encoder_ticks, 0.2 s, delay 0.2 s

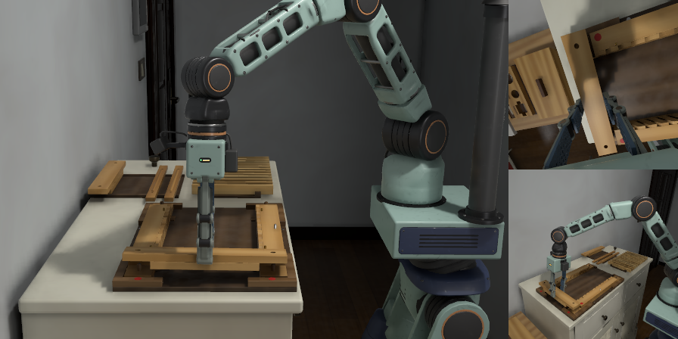R joints -40 33 0 84 5 59 37, 460 380 56, 1 10 -99, 0 -99 -10, 44. Torso joints 409. Base. Camera 397 1505 480, -1 -97 -25, -100 1 1
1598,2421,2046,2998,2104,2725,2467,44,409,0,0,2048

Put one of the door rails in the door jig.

1600,2420,2046,3005,2104,2718,2465,32,409,0,0,2048
